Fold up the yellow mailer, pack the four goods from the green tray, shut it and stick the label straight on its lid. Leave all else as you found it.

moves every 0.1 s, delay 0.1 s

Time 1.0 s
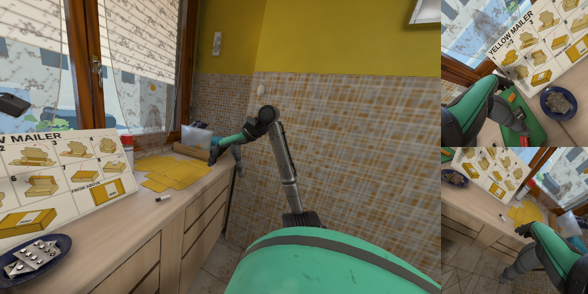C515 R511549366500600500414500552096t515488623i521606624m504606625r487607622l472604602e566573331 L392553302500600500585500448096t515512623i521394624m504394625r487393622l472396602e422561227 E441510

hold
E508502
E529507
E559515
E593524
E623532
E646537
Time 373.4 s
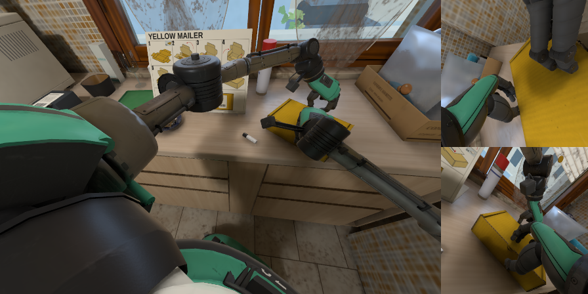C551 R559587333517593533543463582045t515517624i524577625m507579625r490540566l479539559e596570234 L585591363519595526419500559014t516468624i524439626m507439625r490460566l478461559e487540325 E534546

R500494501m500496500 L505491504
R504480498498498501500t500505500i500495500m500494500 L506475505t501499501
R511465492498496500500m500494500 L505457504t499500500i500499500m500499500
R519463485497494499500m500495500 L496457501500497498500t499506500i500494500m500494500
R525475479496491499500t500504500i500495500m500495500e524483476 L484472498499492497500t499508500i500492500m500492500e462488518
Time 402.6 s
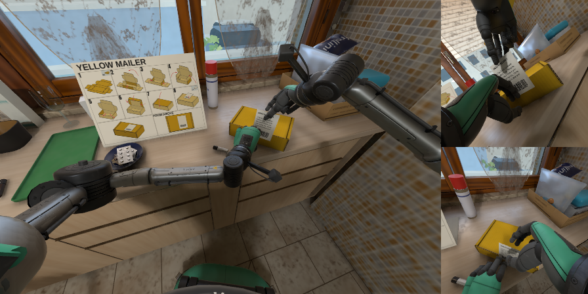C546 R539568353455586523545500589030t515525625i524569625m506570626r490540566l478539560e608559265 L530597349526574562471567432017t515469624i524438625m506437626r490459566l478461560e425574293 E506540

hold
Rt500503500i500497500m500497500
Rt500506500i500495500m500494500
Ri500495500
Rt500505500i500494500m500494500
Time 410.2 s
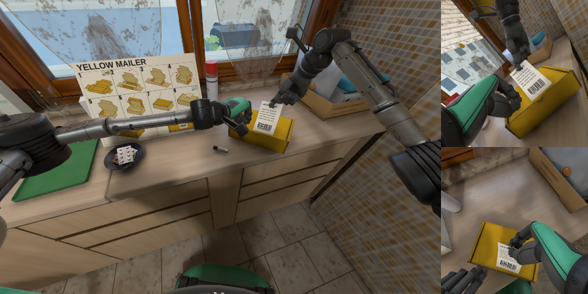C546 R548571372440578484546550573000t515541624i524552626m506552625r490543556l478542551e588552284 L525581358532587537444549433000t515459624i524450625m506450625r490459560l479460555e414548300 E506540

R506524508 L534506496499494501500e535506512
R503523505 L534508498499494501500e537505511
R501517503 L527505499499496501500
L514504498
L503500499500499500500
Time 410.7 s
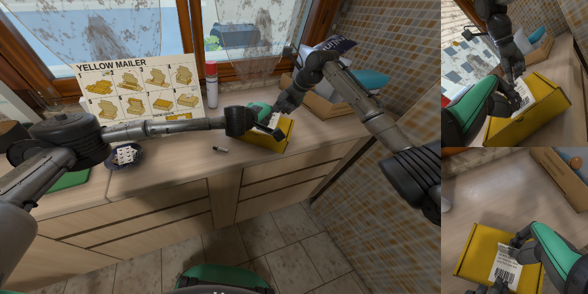C546 R549581375439578485546550573000t515541624i524552626m506552625r490543556l478542551e586555284 L539585357528589537448547428000t515459624i524450625m506450625r490459560l479460555e429551304 E506540

R500499500
R500499500500500499500
hold
hold
R498500501500497500500
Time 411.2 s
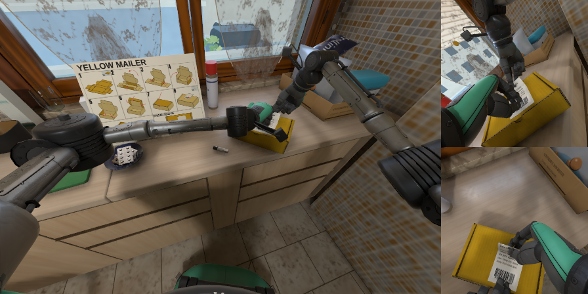C546 R549581375440579485547550573000t515541624i524552626m506552625r490543556l478542551e586554284 L539585357527588538449547428000t515459624i524450625m506450625r490459560l479460555e429551304 E506540

R496500502500495500500
R496499502500495500500
hold
L500499500
R500500499 L500499500
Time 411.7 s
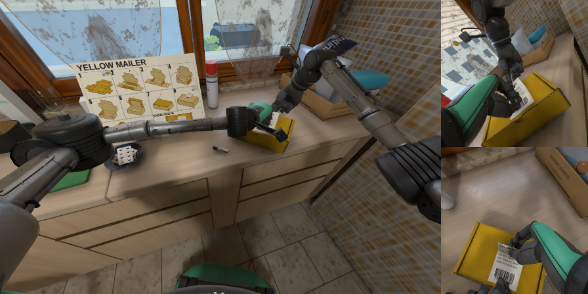C546 R548581376441579481542550575000t515541624i524552626m506552625r490543556l478542551e585553285 L539585357527588538449547428000t515459624i524450625m506450625r490459560l479460555e429551304 E506540

hold
L500503500498500502500
R500500500t501511496 L500509501493500505500
L501512501492500506500
L501510500
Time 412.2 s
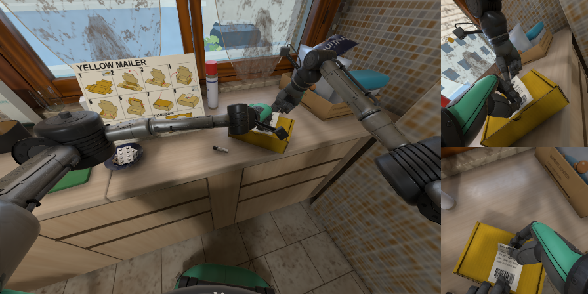C546 R548581376441579481543550575000t515541624i523552626m506552625r490543556l478542551e585554285 L539587357523592532447539425000t515458623i524449625m506449625r490459560l479460555e431549305 E506540

L502510502t501496499i499503499m500503499
L504508507t501493498i498506498m499505497r500500499
L506505511t501492497m499506497r500499498l500499498
L506499512r500499497
L506497513l500499498
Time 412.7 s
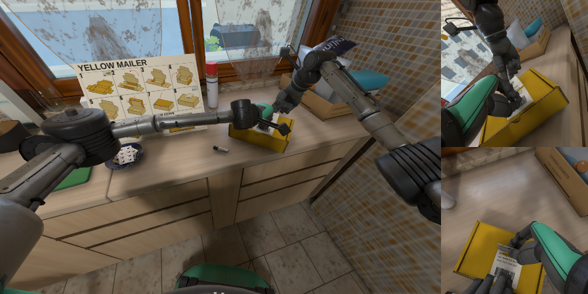C546 R548581376441579481543550576000t515541624i523552626m506552626r490543556l478542551e585554285 L541587360522593531446538425000t515456623i524449625m506449625r490458559l478459553e434549306 E506540

L506498514t501493497r500499498l500499498
L506502511t501500500i500502500m500501500r500499498
L503507506r499500500l501500500e506500501
L502509504r500501502l501501502
L504509508t501496498i498504498m499503498r500501503
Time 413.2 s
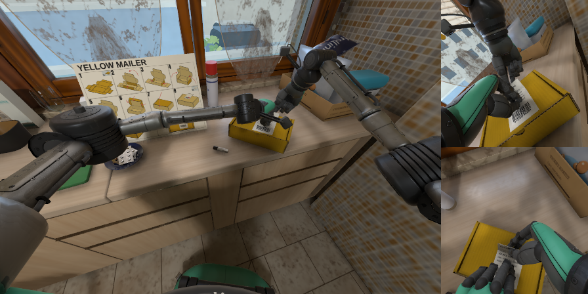C546 R548581376441579481543550576000t515541624i523552626m506553626r490543556l478542551e585554286 L543587365522592531446538425000t515457623i524449626m506449625r490458557l479459552e438548307 E506540

L505509510t501492497i498505497m499504497r500500501l500500501
Lr500499498l500499499
Lt501494498i499505498m500504498l500499498
Rt501510496m500493496 Lr500499498
Ll500500499
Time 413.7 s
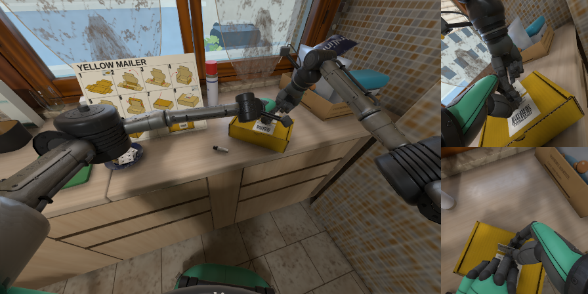C546 R548581376441579481543550575000t515541624i523552626m506553626r490543556l478542551e585554285 L544587367522592531446538425000t515454622i525449625m505450625r490457557l478458552e439548306 E506540

Rt501507497i500497498m499494497 Lr500500499
R501500502t500503499i500499499m499498499 L500507501t500496498
R501500503t500499500i500501500m499501500 L500506501i498505498
R502499504t500499500i499501500m500502500
R502498504t500498500i500502500m500503500
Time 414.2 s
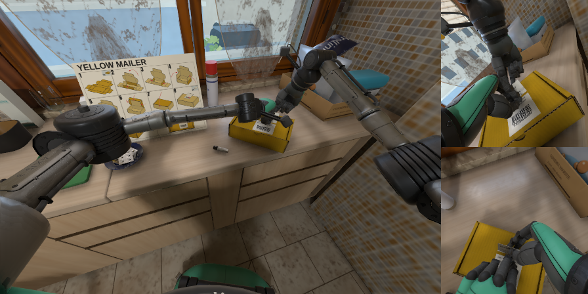C546 R548581376441579481542550575000t514540624i524554626m506554626r490543556l478542551e584553286 L544587367522592531446538425000t515454621i524449625m505450625r490457556l478458551e439548306 E506540

R502498504t500497500i500502500m500503500
Rt500494501i500506500m500507500r500499501l500499501 Lt501495499
Rt501493500i500508499m500508499r500499502
Rt501493500i500508499m500505499r500498506l500499503 Li498506498
Rt501493501i500505499m500501500r500499504l501498506 Lt501495499m500505498
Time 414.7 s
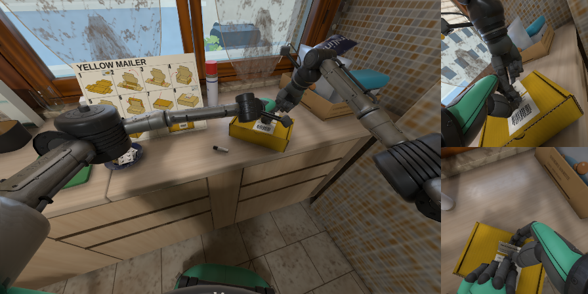C546 R549581377441579481543550575011t515536623i524562625m506562625r490542558l478541553e584553286 L544587367522592531446539425000t515453622i525449626m505450625r490457556l478458551e439548306 E506540

Rt501492501r501497504
Rt501491502r500499505l500500503
Ri500499500l500500502 L500506499
Rt501491502i500498500
R500500501503500499500t501491502i500497501
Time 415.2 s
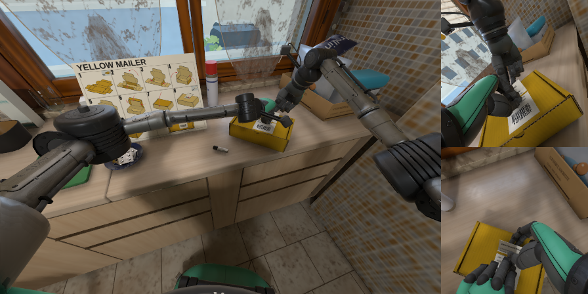C546 R549581377441579481543550576014t515534624i524563625m506562626r490540565l478540559e584552286 L544587367522592532447539425000t516453622i525448626m505450625r490457556l478458551e439548306 E506540

R500500501507500497500t500491502r500500501l501500501 L499507498
R501501502509500495500t500491501e513505491
R501502502510500494500t501492501
R501502503510500495500 L500507498
R501502504508500496500t500496501
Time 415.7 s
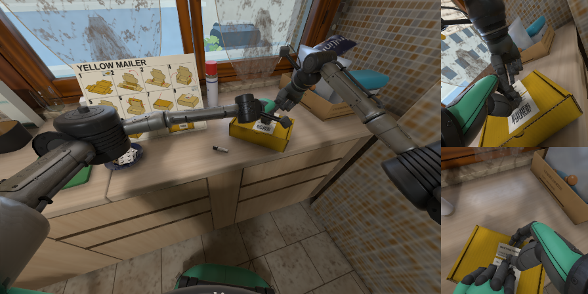C546 R550581379447585494546535582020t515526625i524561626m506562626r490540566l479540559e589555283 L544588367522592532447539425000t516453622i525448626m505449625r490457556l478458551e439548306 E506540

R501501504506500497500t501499501
Rt501501500
Rt501503500
Rt500504499
Rt499505499
Rt499505499
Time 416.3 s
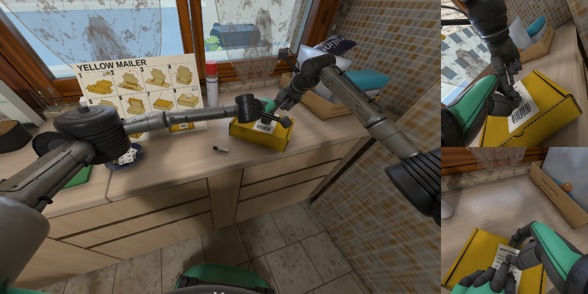C546 R550581380449586498547529583018t515529625i524561626m506562626r490540566l479540559e590556282 L544588367522592532446539425000t516453622i525448626m505449625r490457556l478458551e439548306 E506540

hold
R502500502
R504499506
R506497509
R507493509
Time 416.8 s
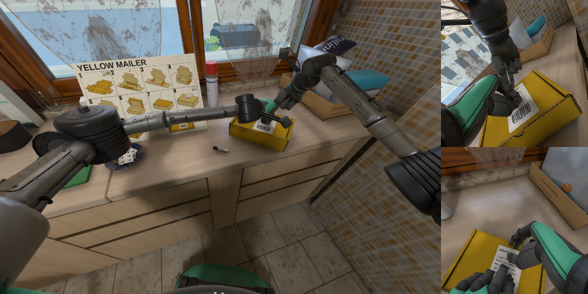C546 R552581382449586498547529583015t515532624i524561626m506562626r490540566l479540559e589555283 L544588367522592532446539425000t516453622i525448626m505449625r490457556l478458551e439548306 E506540

R512486506501496498500t500495500i500505500m500506500
R518477501503490496500t500489500i500511500m500511500
R523474495505485494500t500484500i500516500m500516500
R525474489506483494500t500487500i500513500m500513500
R525478484506483494500t500492500
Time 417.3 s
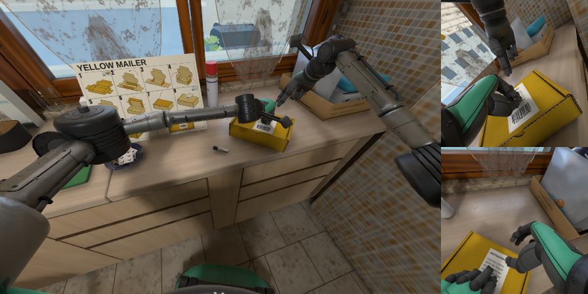C546 R561570381456590495533521592043t515518624i524576626m506576626r490540566l479540559e593550282 L544588367522592532446539425000t516453622i525448626m505449625r490457556l478458551e439548306 E506540

R526481481506483494500
R526483479505483494500
R526483478505482494500
R520487483504486495500
R511494491502493497500
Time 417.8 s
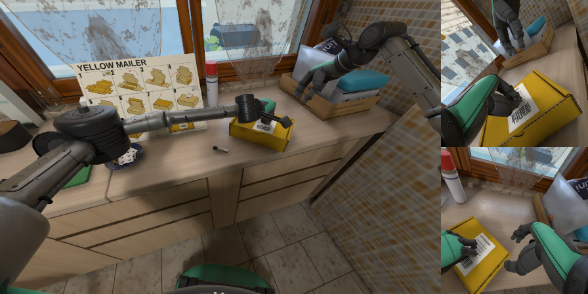C546 R574562371468595494506509599050t515514624i524579626m506579626r490540566l479540559e603550274 L544588367522592532446539425000t515453622i525448626m505449625r490457556l478458551e439548306 E506540

hold
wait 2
R500500501
L500505499t501492496i497509496m500507496
L499498499t503480489i495515493m500513492r500500501l501500501
L497491497t505468480i493521489m499519488
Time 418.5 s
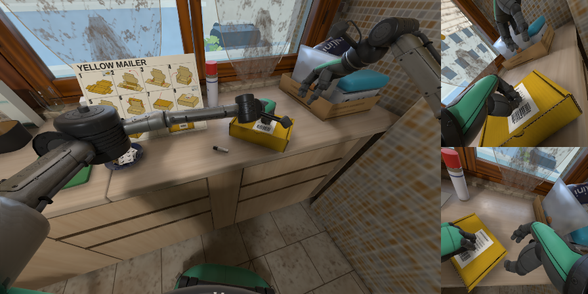C546 R574561370469595493505509600050t515514624i524579626m506579626r490540566l479540559e604550273 L544588367522592531446538425000t515453622i524449626m505449625r490457556l478458551e439548306 E506540

L491491486
L486497475r499500499l500500499
L488507476
L494512487
L500511499r500499499e500501500
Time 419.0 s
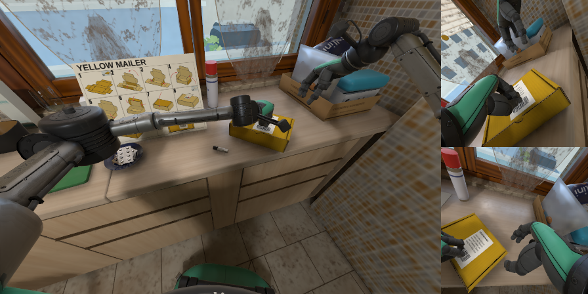C546 R574561370469595493505509600050t515514624i524579626m506579626r490540566l479540559e604549273 L540587359522592531446538425000t516449621i524450625m505454622r490458556l478458551e432549305 E506540

L505504508
L508503516
L511503523t503478485i495515492m499510494r500499498l500499499
L513503527t501485490i497511495m499506497l500499498
L514503528t500493495i499507498m499502500r500499498
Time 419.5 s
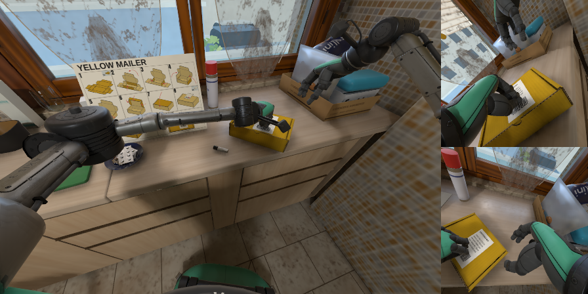C546 R574561370469595493505509600050t515514624i524579626m506579626r490540566l479540559e604549273 L543588365522593531446538425000t516450621i524449625m505455622r490456555l478458550e438548306 E506540

L513503527t499501499i500504500m500498502r500499498l500499498
L513504527t498512504i501495502m501493504r500499499l500499500
L513504527t498510503m501493504r500501502l501501502
L512502526r500502504l501502504e527495499
L508495518t496509502i501498501r500502505l501502504e518492500
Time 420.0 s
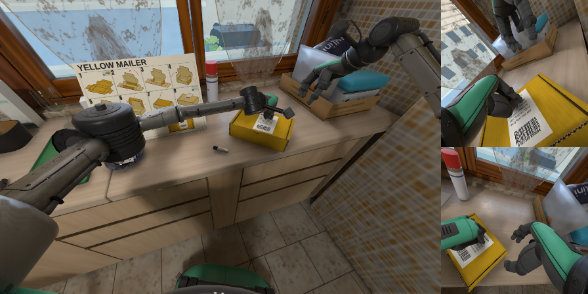C546 R574561370469595493505509600050t515514624i524579626m506579626r490540566l479540559e604549274 L550587378522593531446538425000t516449619i525451625m505458620r490457555l478457550e451546307 E506540

L502485508500500500500t496509502i502497501m499492505r500501502l500501501
L490471498501502499500t495517503i503490502m500486506r500501502l500500501
L477459492501503499500t495529504i504479504m499472506r500500502l501503503
L464460491502504499500t495537503i502471503m499468505r500501507l501502506
L457466491501505499500t498527502m500475501r500501506l500501504e451484498
